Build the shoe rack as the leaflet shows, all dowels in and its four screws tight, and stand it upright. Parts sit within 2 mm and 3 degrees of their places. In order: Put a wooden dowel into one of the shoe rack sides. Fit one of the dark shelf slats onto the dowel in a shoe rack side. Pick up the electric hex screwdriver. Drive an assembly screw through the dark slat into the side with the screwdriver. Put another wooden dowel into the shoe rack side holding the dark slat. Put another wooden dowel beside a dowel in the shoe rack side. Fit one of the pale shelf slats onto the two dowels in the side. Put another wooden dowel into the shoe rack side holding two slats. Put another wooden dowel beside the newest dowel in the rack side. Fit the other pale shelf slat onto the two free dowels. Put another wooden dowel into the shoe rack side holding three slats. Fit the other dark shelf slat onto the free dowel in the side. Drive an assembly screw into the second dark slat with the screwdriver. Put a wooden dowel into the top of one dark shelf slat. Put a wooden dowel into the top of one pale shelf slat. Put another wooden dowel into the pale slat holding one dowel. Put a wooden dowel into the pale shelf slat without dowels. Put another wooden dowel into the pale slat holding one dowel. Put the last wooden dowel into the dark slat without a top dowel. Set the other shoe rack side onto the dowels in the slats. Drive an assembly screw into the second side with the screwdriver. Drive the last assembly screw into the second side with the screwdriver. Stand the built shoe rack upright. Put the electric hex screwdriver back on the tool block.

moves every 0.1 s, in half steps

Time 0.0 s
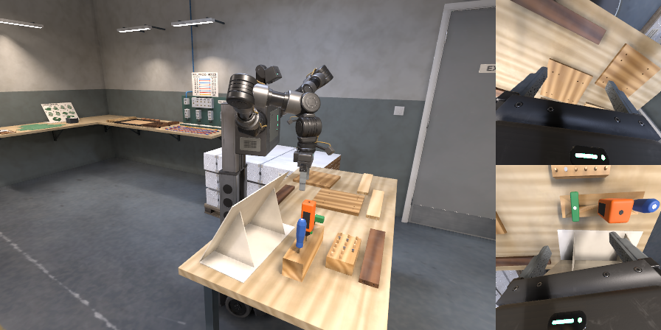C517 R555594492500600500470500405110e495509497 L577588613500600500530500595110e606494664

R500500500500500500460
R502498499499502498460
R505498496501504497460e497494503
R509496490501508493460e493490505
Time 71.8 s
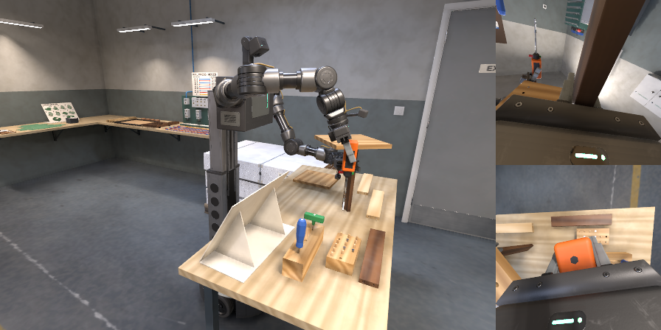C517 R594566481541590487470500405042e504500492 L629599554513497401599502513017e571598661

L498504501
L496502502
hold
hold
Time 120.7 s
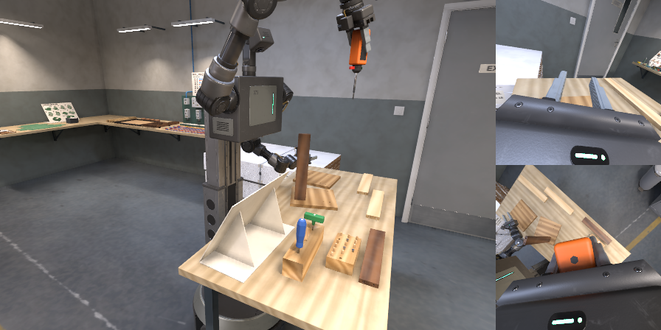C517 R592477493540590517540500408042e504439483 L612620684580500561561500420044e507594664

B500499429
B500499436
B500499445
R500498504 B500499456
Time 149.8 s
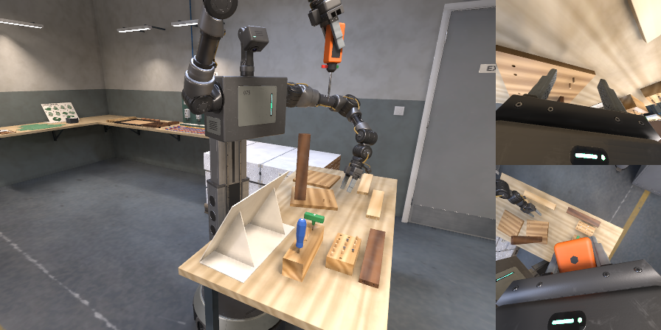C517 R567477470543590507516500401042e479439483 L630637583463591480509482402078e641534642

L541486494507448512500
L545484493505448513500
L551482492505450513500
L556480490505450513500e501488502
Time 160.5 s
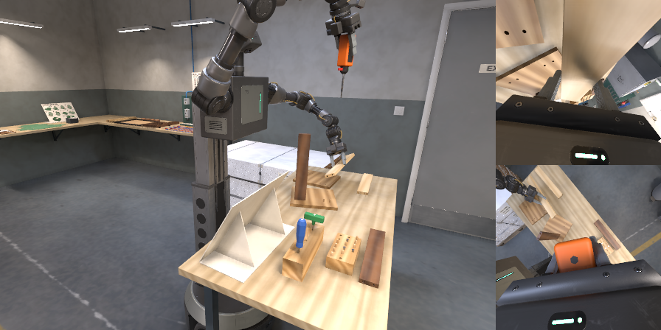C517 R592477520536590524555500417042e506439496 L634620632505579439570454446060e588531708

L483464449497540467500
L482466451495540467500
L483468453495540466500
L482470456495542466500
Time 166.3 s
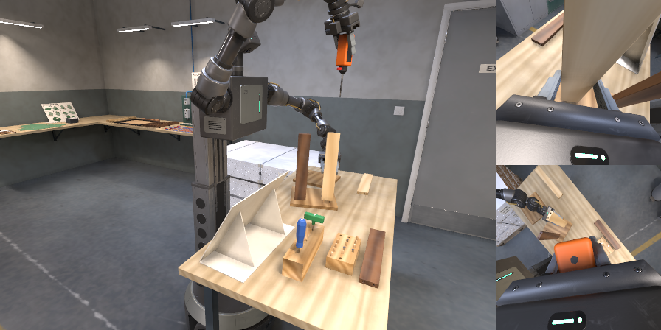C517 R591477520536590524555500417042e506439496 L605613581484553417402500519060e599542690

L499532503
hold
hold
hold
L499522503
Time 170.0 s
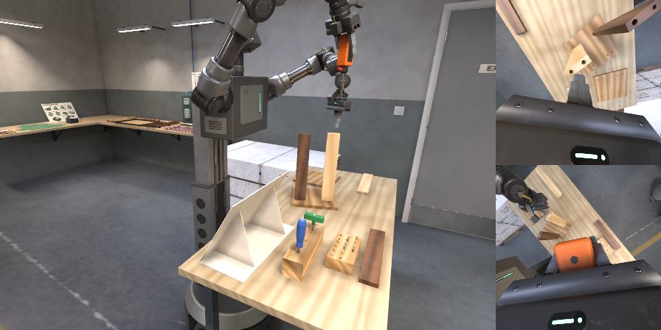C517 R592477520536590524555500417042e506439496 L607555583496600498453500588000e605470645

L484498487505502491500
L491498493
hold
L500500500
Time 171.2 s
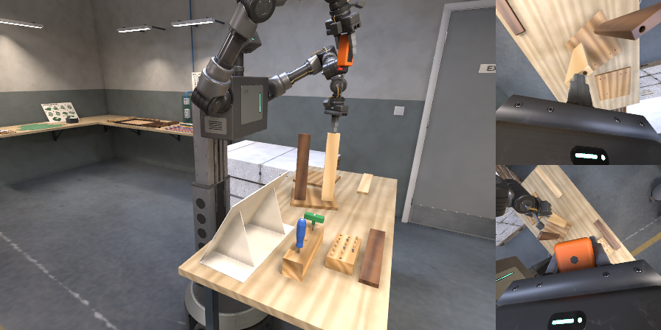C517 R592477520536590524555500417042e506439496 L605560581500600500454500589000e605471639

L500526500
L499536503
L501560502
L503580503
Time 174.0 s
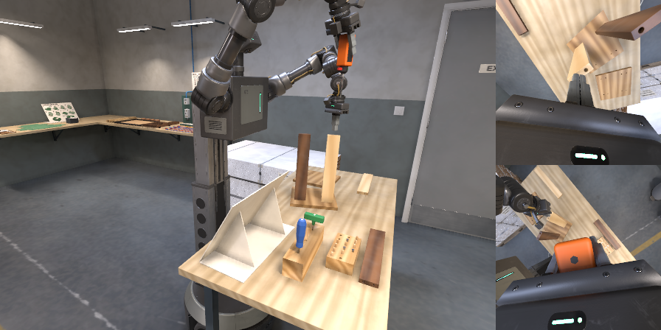C517 R591477519536590523554500416042e505439495 L606558579501600499455501589000e605470639

R496498495 B500500459
L496498495 B500500448
L495498493 B500500438
B500500431
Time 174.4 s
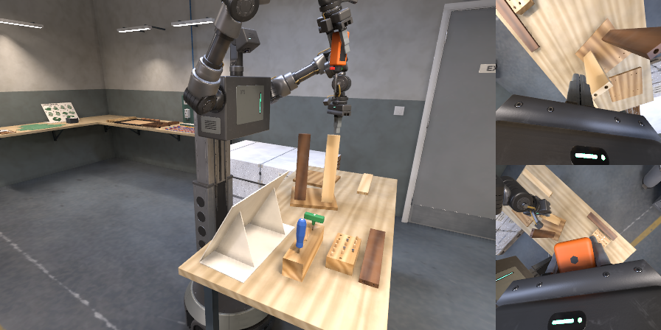C517 R581477505539590519544500410042e491439492 L603558563500600499466501594000e611470619

R496498500 B500500426
L498500501500502500500 B500500424
B501500424
B501500427
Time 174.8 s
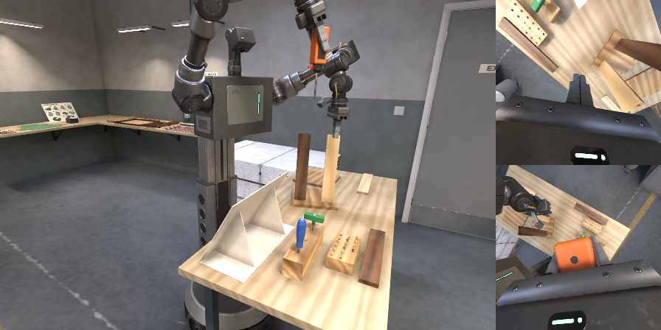C517 R560477484542590510523500403042e468439491 L594558536500600499488501599000e614470588

B500500433
B500500441
B501500453
R502496506 L502498506 B501500464
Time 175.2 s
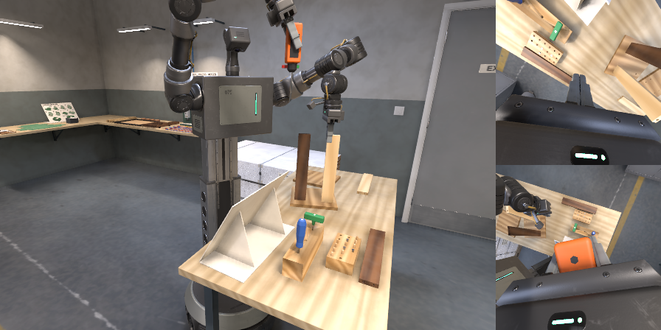C517 R537477470543590502504500400042e450439494 L581558514500600499507501600000e611470564

B500500478
R506498504 L506500504500498500500
L504500505
R504498505
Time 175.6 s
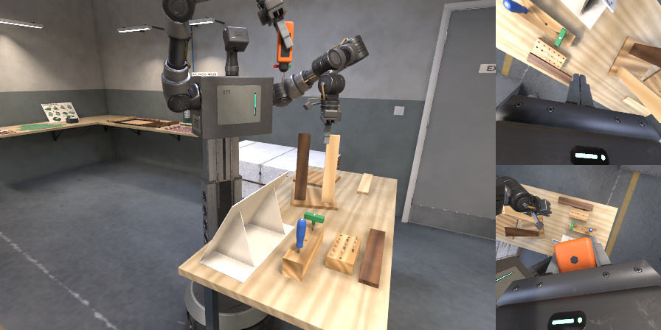C517 R531477467543590499498500400042e447439495 L577557509500600499512500599000e610470559

hold
hold
hold
L501504497500498500521
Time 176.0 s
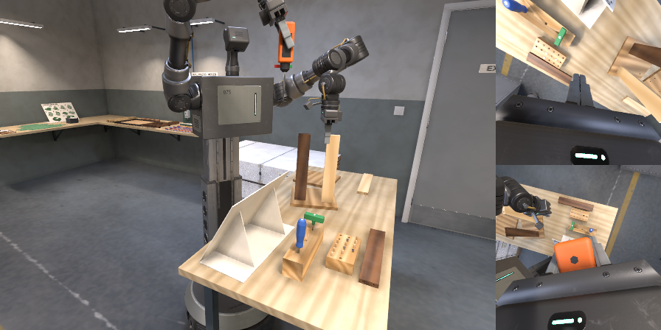C517 R532477467543590499499500400042e447439495 L577557509500600499512501599000e610470559

L508512493500494500500
L518526486500486500500
L526538479500480500500
L533554469500474500500
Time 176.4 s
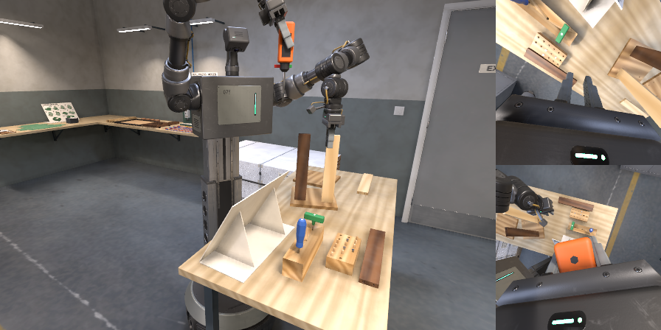C517 R531477467543590499499500400042e447439495 L580562507500600500504500600021e611474557

L537570463500468500500
L542586459500464500500
L543598458500464500500
L544604460499464498500
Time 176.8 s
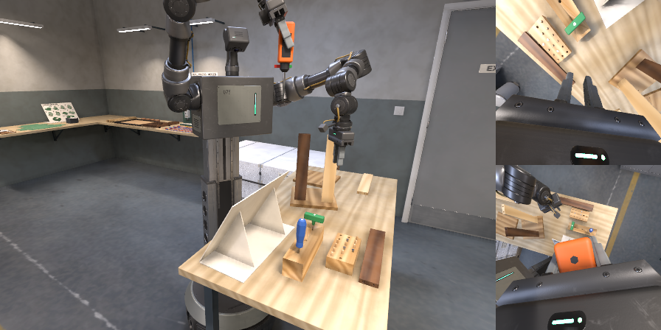C517 R531477467543590499499500400042e447439495 L588578499500600500480500598021e612486550

L542608461499466498500
L541610462497466499500
L537610463498468501500
L536610466498470501500
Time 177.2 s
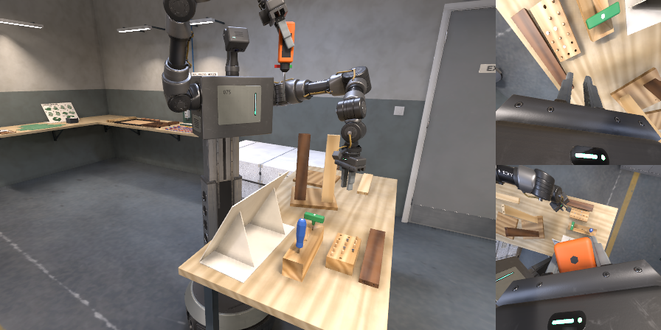C517 R532477467543590499499500400042e447439495 L596600491500600500458500591021e612502543

L535612469499472498500
L533612469499474498500
L529610471499476498500
L524598475497478499500
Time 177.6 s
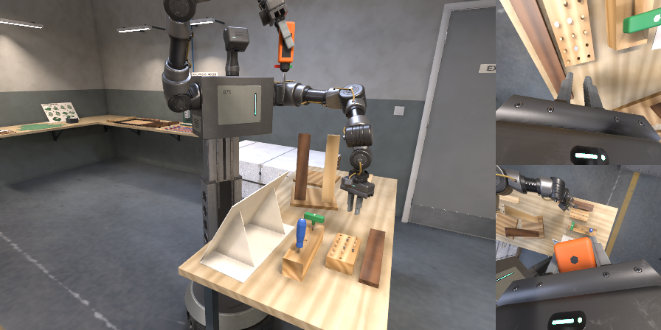C517 R532477467543590499499500400042e447439495 L603622485500600501442499581021e607520537

L521584478497482499500
L517564484497486499500
L511546489498490501500
L505528491
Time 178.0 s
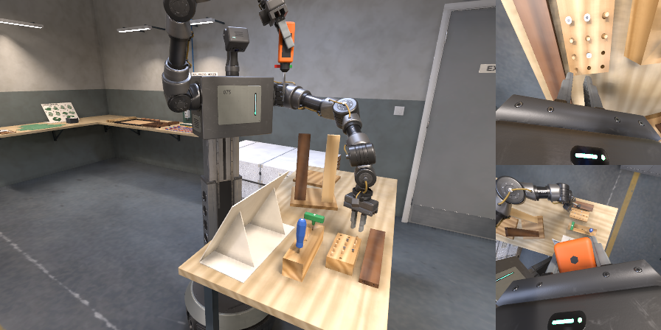C517 R532477467543590499499500400042e447439495 L606636481500600500434500575021e601532533

L504516494499496498500
L501506497
L500502500
hold
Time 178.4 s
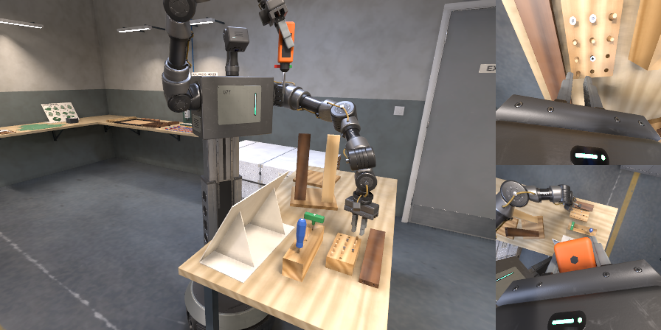C517 R531477467543590499499500400042e447439495 L607638480500600500432500574021e599535532

hold
hold
L501506502
L501512502
L501518502501500502500
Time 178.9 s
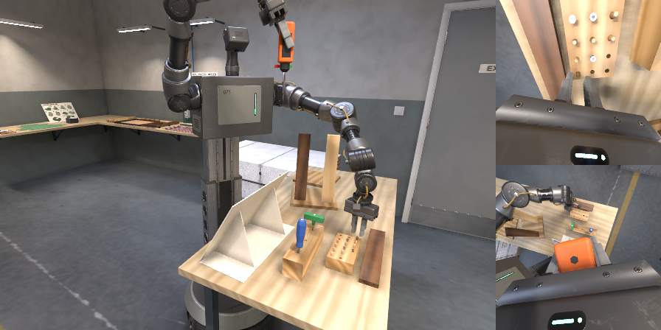C517 R531477467543590499499500400042e447439495 L607640481500600500432500574021e599536532

L500520500
L500520500
L500516500
L500512500
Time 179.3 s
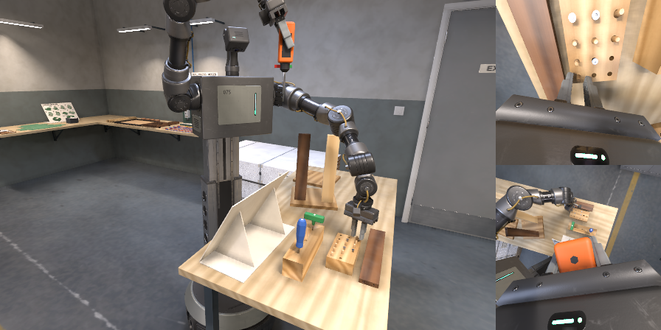C517 R532477467543590499499500400042e447439495 L607644481500600500432499574021e597539531

L500510500
hold
hold
hold
L501500502498500501479
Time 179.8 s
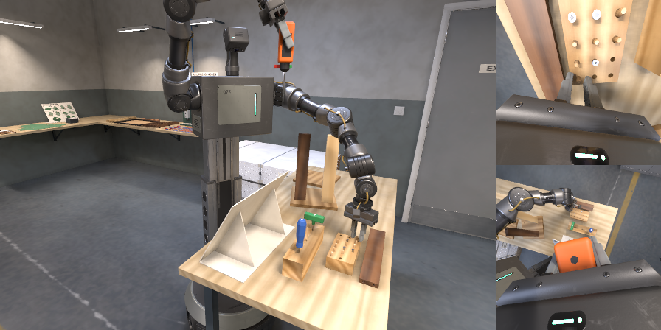C517 R531477467543590499499500400042e447439495 L607645481500600500432499574021e596540531

hold
hold
L497498499
hold
hold
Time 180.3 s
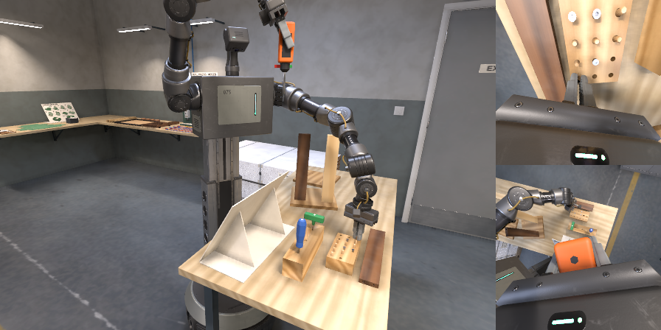C517 R532477467543590499499500400042e447439495 L607645481499600500432500574006e596540532

hold
hold
hold
hold
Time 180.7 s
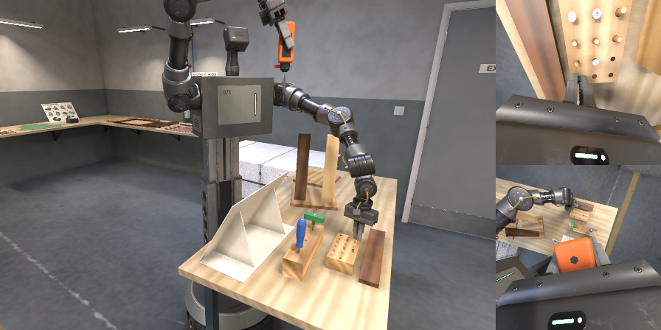C517 R532477467543590499499500400042e447439495 L607645481499600500432500574006e596540532

hold
L497500499
hold
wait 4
L499490498
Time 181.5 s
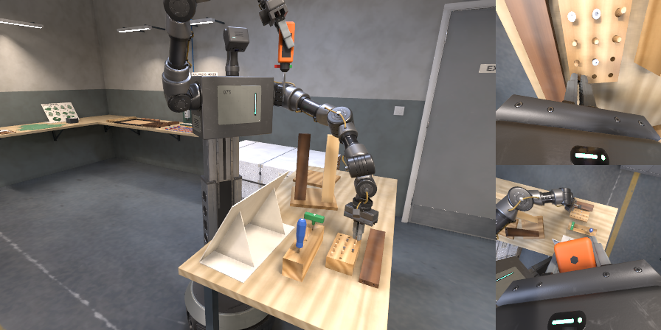C517 R532477467543590499499500400042e447439495 L607645481499600500432500574006e596540532

L500480500
L503462503
L507452512
L528454536502502499500
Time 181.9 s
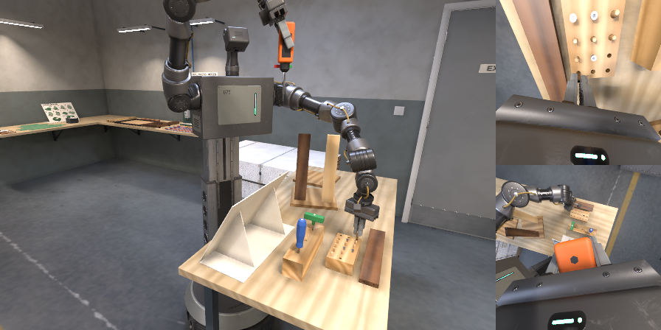C517 R531477467543590499499500400042e447439495 L608639481499600499433500574006e600535533

L549466562504504498500
L568476580504506498500
L573480589502506499500
L574482597502506499500
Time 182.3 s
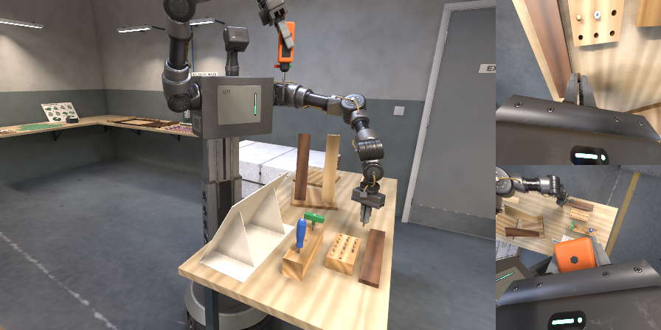C517 R532477467543590499499500400042e447440495 L620633495501600501435500576006e614527545

L571482600502504499500e567478589
L568482604504504498500e560488594
L566482603502504499500e554484595
L563484606502504499500e547478593
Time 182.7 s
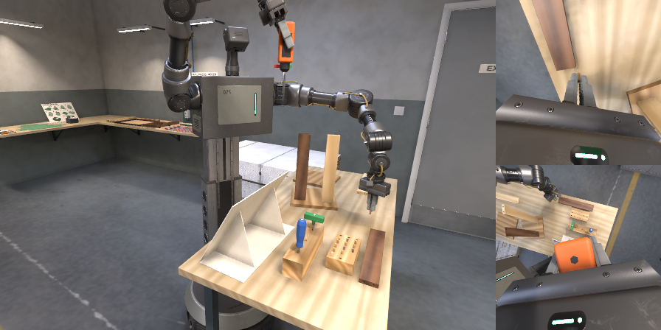C517 R532477467543590499499500400042e447439495 L634630515502600502438499578006e626524563

L558486610503504501500e541482595
L550488611e537494601
L546490613e531498608
L540492618
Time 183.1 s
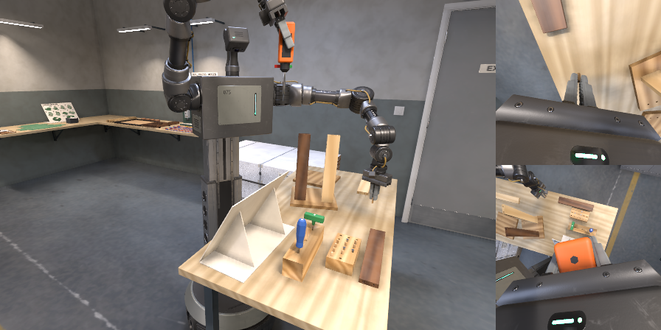C517 R532477467543590499499500400042e447440495 L644627537501600503439498579006e634521583

L533494618
L523498620
L514498619501498502500
L501502623502496504500
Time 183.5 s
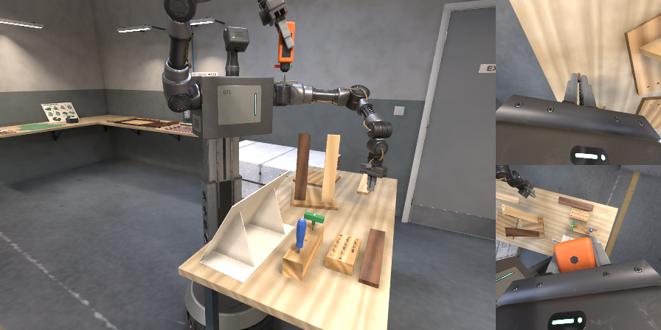C517 R532477467543590499499500400042e447440495 L650627561501600503439498579006e637520606

L491504625500494504500
L477506622499492503500
L466508618499490503500
L450512611499488503500
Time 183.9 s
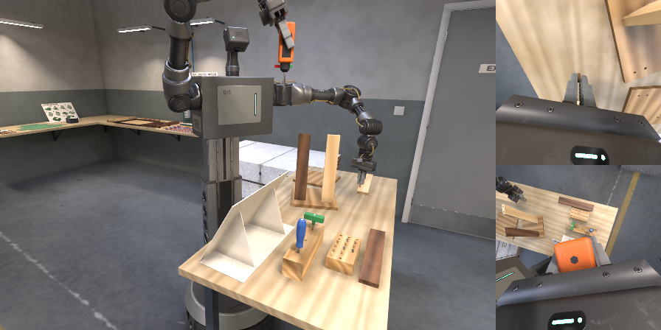C517 R532477467543590500499500400042e447440495 L647628582499600503436497576006e634521630

L438514603497486503500
L427516595497484503500
L418516590497482503500
L408518581497480503500e462490576
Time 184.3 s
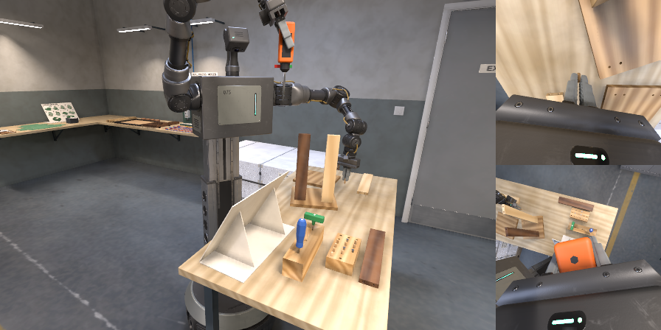C517 R532477467543590499499500400042e447440495 L633631605497600500427497568006e626522650

L402520573496478502500e467482557
L396522562498476501500e478478537
L391522551498474501500e488482518
L389524539498474501500e502490495
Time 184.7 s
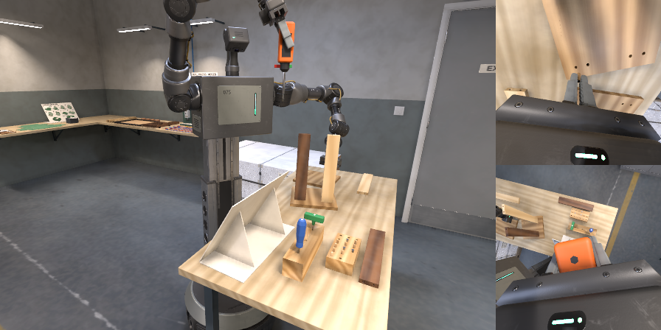C517 R531477467543590499499500400042e447439495 L612635617496600499417498556006e621518658

L388528533499472498500e516504476
L395528524501474497500e525522462
L405524517501476497500e527538454
L426522509501480497500
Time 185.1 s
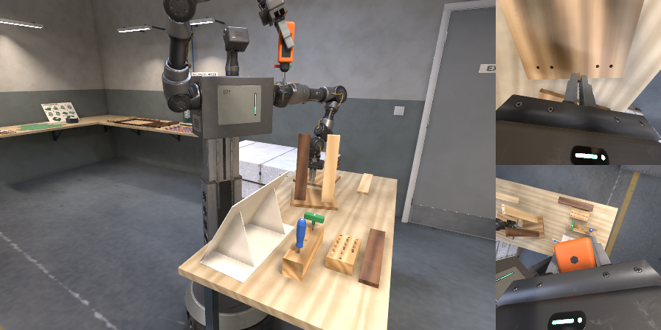C517 R531477467543590499499500400042e447439495 L594640622498600498409499542006e625522652

L443518504502482499500
L461514499502488499500
L472510501502492499500
L486506502
